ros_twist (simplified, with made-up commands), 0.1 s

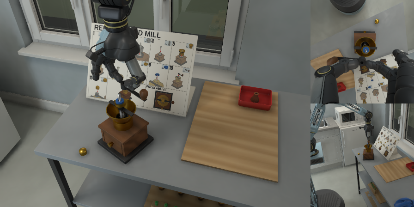R 702 -15 259, 1 0 -100, 38 92 0, 16, tips 0 -21 159, 30 94 176, 0 18 160, -30 107 171. Base. Camera 107 -351 769, 70 28 -66, 35 -94 -3

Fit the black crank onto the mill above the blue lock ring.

twist: {linear: {x: -0.018, y: 0.042, z: -0.016}, angular: {x: -0.01, y: -0.02, z: 0.08}}
gripper: {position: 0.001}
thumb: {thumb_x: 0.000, thumb_y: 0.000, thumb_z: 0.000}
index: {index_x: 0.000, index_y: 0.000, index_z: 0.000}
middle: {middle_x: 0.000, middle_y: 0.000, middle_z: 0.000}
ring: {ring_x: 0.000, ring_y: 0.000, ring_z: 0.000}
cmd_vel: {linear: {x: 0.000, y: 0.000}, angular: {z: 0.00}}
